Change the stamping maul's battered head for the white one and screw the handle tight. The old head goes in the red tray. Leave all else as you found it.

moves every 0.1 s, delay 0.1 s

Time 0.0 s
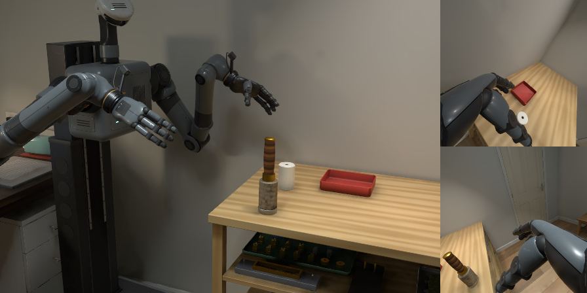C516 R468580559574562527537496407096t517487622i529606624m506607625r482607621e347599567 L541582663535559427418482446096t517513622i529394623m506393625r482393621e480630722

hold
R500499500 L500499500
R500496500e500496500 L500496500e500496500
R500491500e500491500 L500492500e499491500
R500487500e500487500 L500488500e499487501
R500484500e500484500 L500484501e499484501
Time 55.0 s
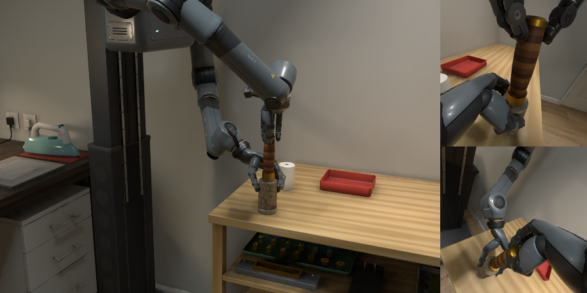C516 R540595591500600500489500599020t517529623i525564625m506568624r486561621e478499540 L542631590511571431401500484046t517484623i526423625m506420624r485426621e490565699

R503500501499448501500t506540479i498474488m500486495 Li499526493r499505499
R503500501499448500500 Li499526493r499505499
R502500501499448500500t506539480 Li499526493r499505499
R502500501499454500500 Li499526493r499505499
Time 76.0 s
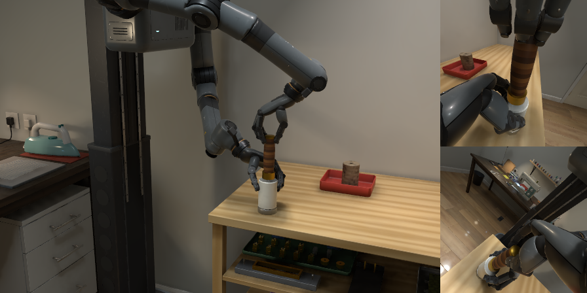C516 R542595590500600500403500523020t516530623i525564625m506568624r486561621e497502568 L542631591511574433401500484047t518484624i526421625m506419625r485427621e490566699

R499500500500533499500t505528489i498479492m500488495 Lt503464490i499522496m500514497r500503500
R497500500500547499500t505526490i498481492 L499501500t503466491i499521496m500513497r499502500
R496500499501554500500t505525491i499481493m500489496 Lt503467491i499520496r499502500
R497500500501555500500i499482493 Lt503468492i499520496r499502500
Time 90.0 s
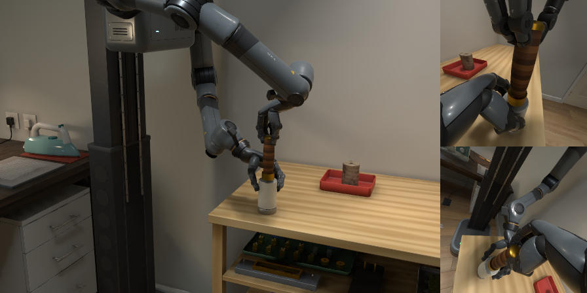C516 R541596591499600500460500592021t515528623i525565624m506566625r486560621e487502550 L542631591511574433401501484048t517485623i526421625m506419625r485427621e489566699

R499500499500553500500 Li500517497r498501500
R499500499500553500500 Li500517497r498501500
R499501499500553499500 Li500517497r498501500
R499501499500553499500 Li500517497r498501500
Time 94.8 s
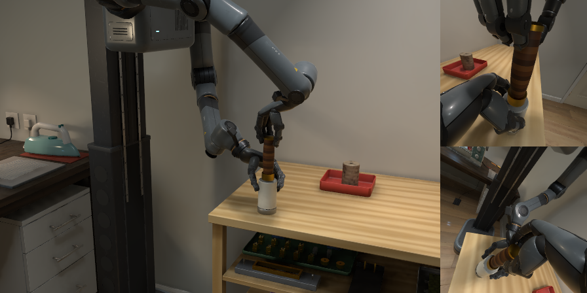C516 R542597591501600501432500573036t517521624i526573625m506573625r485573621e492496556 L542631591511574433401501484048t517485623i526421625m506419625r485427621e489566699

R498499499499454501500e512514527 Li500517497r498501500
R498499499499467501500 Li500517497r498501500
R498500498498482501500 Li500517497r498501500
Li500517497r498501500
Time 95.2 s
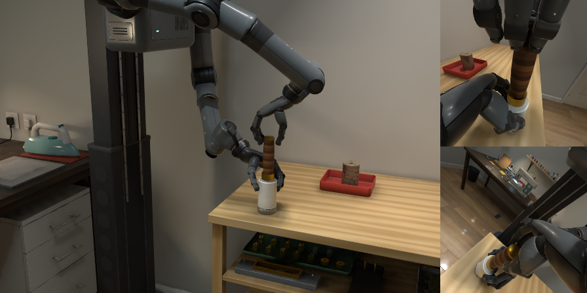C516 R541597592501600501403500523036t517521624i526573625m506573625r485573621e497502568 L542631591511574433401501484048t517485623i526421625m506419625r485427621e489566699

Li500517497r498501500
R499499499500499501500 Li500517497r498501500
Li500517497r498501500
R500500500 Li500517497r498501500
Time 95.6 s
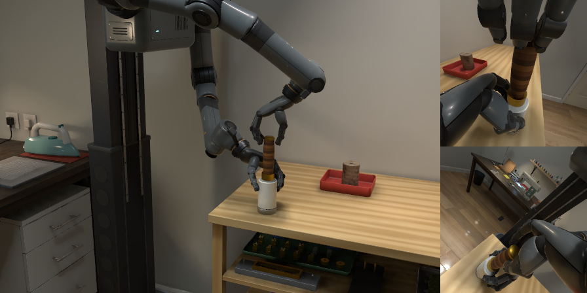C516 R541596591500600500402500520036t517521624i526573625m506573625r485573621e498502569 L542631591511574433401500484048t517485623i526421625m506419625r485427621e489566699

Li500517497r498501500
Rt500503500i500497500m500496500r500498500 Li500517497r498501500
R500500500500501500500t500506500i500495500m500494500r500496500 Li500517497r498501500
R501500501500502500500i500495500r500496500 Lt503470493i500517497r498501500
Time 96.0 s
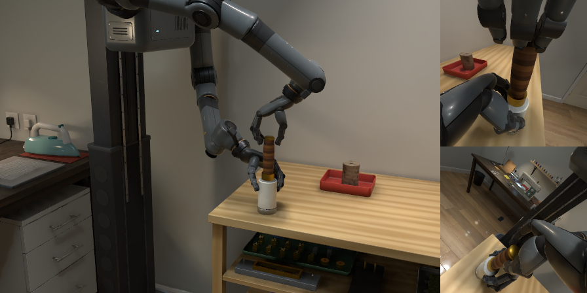C516 R541597591500600500402500520033t517522624i526571625m506571625r485572621e498502569 L542631591511574433401500484048t517485623i526421625m506419625r485427621e489566699

R501500501500503500500t500505500i500495500m500494500r500496500 Li500517497r498501500
R500500501500503500500t500499500i500495500m500494500r500496500 Li500517497r498501500
R500500500500504500500t500499500i500499500m500494500r500496500 Li500517497r497501500
R500500500500507500500t501511497i500495498m500498498r501493500 Li500517497r497501500
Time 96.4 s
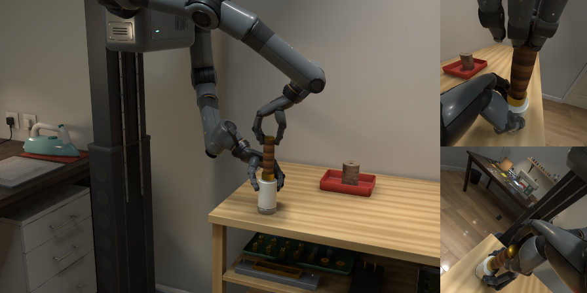C516 R541596592500600500403499524025t517524624i525566625m506565625r486566621e498502569 L542631591511574433401500484048t517484623i526421625m506419625r485427621e489566699

R500500500500517500500t502523493i499490496m500496497 Li500517497r497501500
R501500499500528500500t502527491i499487496m500495497 Li500517497r497501500
R500500499500540499500t503520494i499490497 Li500517497r497501500
R499500499500548499500i499489497 Li500517497r497501500
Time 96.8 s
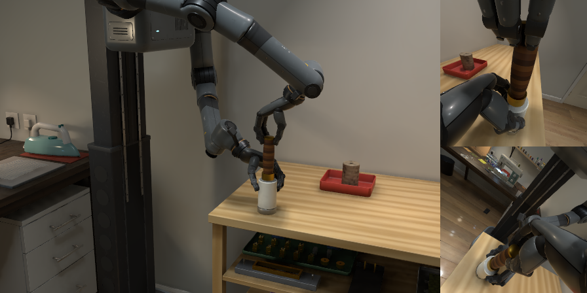C516 R541597592499600500416500555021t515528623i525566624m506566625r486560621e496503564 L542631591511574433401500484048t517484623i526421625m506419625r485427621e489566699

R499500499501551500500t504521494i499488497m500493498 Li500517497r497501500
R499500500501552500500t505524492i499486496m500492497 Li500517497r497501500
R499500500500552499500t505526491i499485495m500491497 Li500517497r497501500
R499500500500553499500t505527491i499484495 Li500517497r497501500
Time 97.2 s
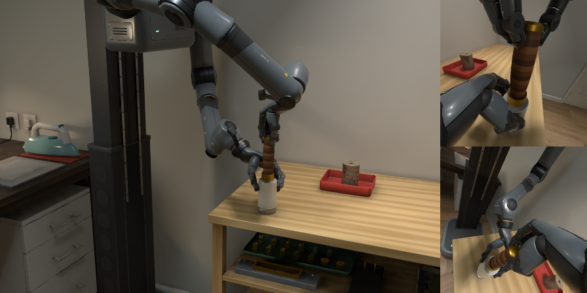C516 R541597591499600500479500598021t516528623i525566624m506565625r486560621e484500547 L542631591511574433401500484048t517484623i526421625m506419625r485427621e489566699

R499500500500553499500 Li500517497r497501500
R499500500500552500500 Li500517497r497501500
R499501500500552500500 Li500517497r497501500
R500501501500553499500 Li501517497r497501500
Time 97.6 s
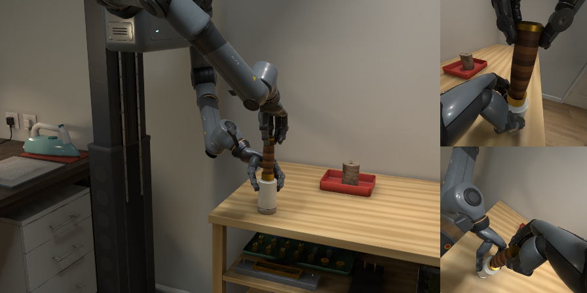C516 R541596591499600500556501583021t515529623i525566624m506566625r486560621e472495535 L542631591511574433401501484048t517484623i526421625m506419625r485427621e489566699

R500500501500553499500 Li501517497r497501500
R500500500500552500500e526471523 Li501517497r497501500
R501500499499552500500t506526490m500491496e518490515 Li501517497r497501500
R500500499498552500500e508515505 Li501517497r497501500
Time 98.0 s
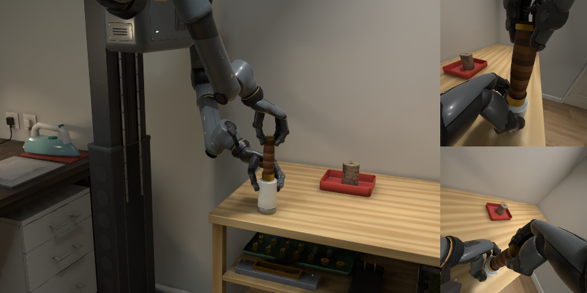C516 R541596591500600502598500517021t515528623i525566624m506566625r486560621e477482539 L542631591511574433401500484048t517484623i526421625m506419625r485427621e489566700

R498501498498552501500 Li501517497r497501500
R498501498498552501500 Li501517497r497501500
R500501500498552500500e520525520 Li501517497r497501500
R500501501498552501500e520525523 Li501517497r497501500
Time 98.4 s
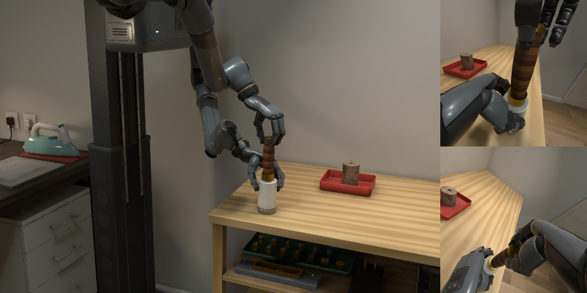C516 R541596591500600501581501442021t516529623i525566625m506565624r486560621e482490543 L542631591511574433401501484048t517484623i526421625m506419625r485426621e489566699

R500501501499553501500 Li501517497r497501500
R501501500499553501500e514526523 Li501517497r497501500
R500500500499552501500 Li501517497r497501500
R500500500499550500500 Li501517497r497501500
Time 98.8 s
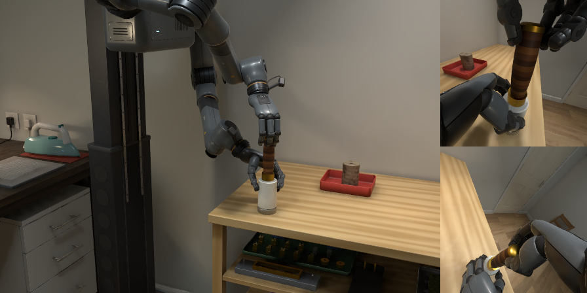C516 R541596591500600501514501401021t516528623i525566625m506565624r486560621e489501552 L542631591511574433401501484048t517484623i526421625m506419625r485426621e489566699

R501500501500540500500e500530514 Li501517497r497501500
R502500501500528500500e487547509 Li501517497r497501500
R501500499500516500500e486540505 Li501517497r497501500
Li501517497r497501500
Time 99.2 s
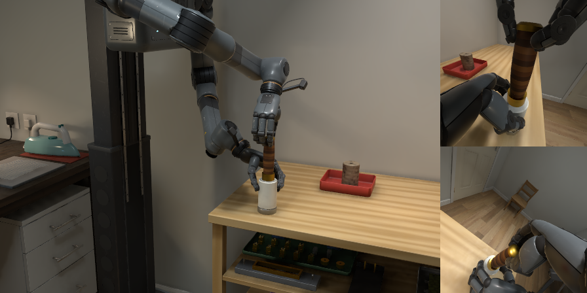C516 R541596591499600500460500408021t516528623i525566625m506565624r486560621e488517559 L542631591511574433401500484048t517484623i526421625m506419625r485426621e489565699

R500500499 Li501517497r497501500
Rt506526491 Li501517497r497502500
R501500500500499500500t505520494i499488497m500493498 Li501517497r497502500
R500500500500494500500t501507498i500496499m500498499 Li501517497r497501500
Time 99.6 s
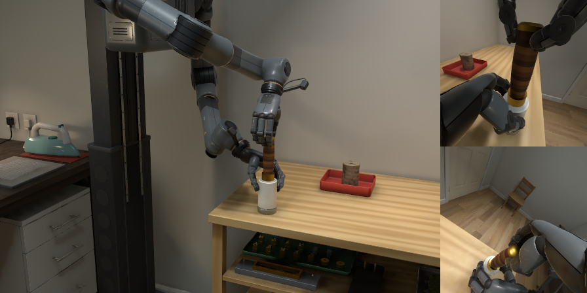C516 R541596591500600500458500409021t517528623i525566625m506565624r486560621e487521559 L542631591511574433401501484048t517484623i526421625m506419625r485427621e489566699

R499500499500486500500t499500500i500501500m500501500r500501500 Li501517497r497501500
R499500499500473500500t499499500i500501500m500502500r500502500 Li501517497r497501500
R500500499500461500500t499499500i500502500m500502500r500503500 Li501517497r497501500
R499501499500452500500t499499500i500502500m500503500r500503500e492476476 Li501517497r497501500
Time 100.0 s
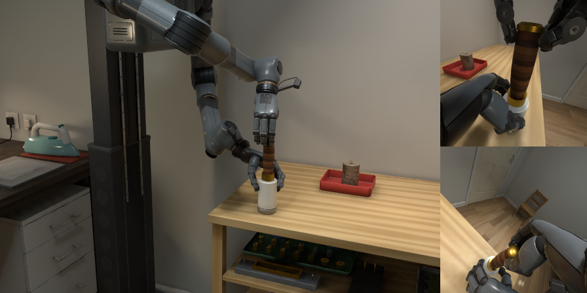C516 R541596591500600500488500401026t517525624i525568625m506567625r486561621e486518556 L542631591511574433401501484048t517484623i526421625m506419625r485427621e489566699

R498501499500446500500t500495500i501505500m500505500r499507500 Li501517497r497501500
R499500499500444500500i500504500r499510500e485468471 Li501517497r497501500
R499500500501443500500t500496500 Li501517497r497501500
R499500500501443501500t500499500e479469474 Li501517497r497501500
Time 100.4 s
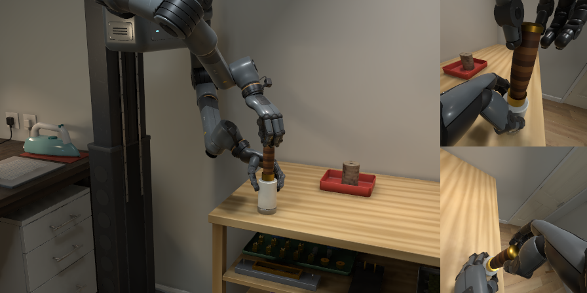C516 R541596591500600499563500423035t517521624i526572625m506572625r485570621e481507545 L542631591511574433401501484048t517484623i526421625m506419625r485427621e489566699

R499500500501444500500 Li501517497r497501500
R500500500501444500500t500501500e479473481 Li501517497r497501500
R499500500501443500500 Li501517497r497501500
R500499500501443500500 Li501517497r497501500
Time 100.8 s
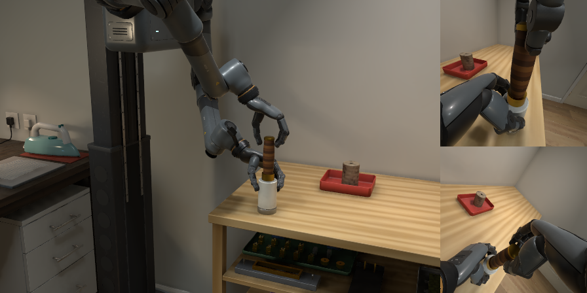C516 R541597591500600499600500497035t517521624i526572625m506572625r485573621e473494536 L542631591511574433401501484048t517484623i526421625m506419625r485427621e489566699

R500499500501444500500 Li501517497r497501500
R501499500501444500500 Li501517497r497501500
R501500500501444501500e518496512 Li501517497r497501500
R501500500501444501500 Li501517497r497501500
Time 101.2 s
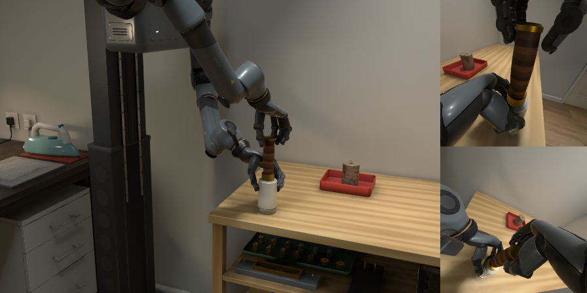C516 R541597591501600499568500574035t517521624i526572625m506572625r485573621e472488535 L542631591511574433401501484048t517484623i526421625m506419625r485427621e489566699

R501500499501443501500 Lt504471493i501517497r497501500
R501499500500443501500 Li501517497r497501500
R502499501500444501500 Li501517497r497501500
R502499501500444501500 Li501517497r497501500
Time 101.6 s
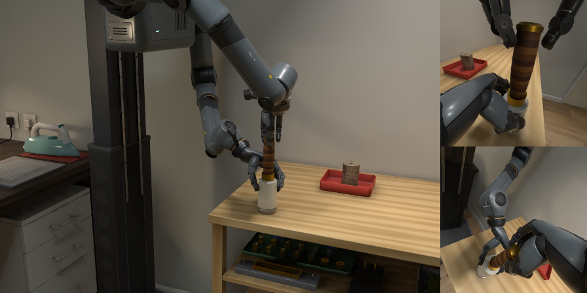C516 R541597591501600500488500599035t517521624i526572625m506572625r485573621e483491544 L542631591511574433401501484048t517484623i526421625m506419625r485427621e489566699

R501499501500444501500e527518540 Li501517497r497501499
R501499502500444501500e523522540 Li501517497r497501500
R501500502499446501500e518519538 Li501517497r497501500
R500500502499456501500e511515528 Lt503471493i501517497r497501500
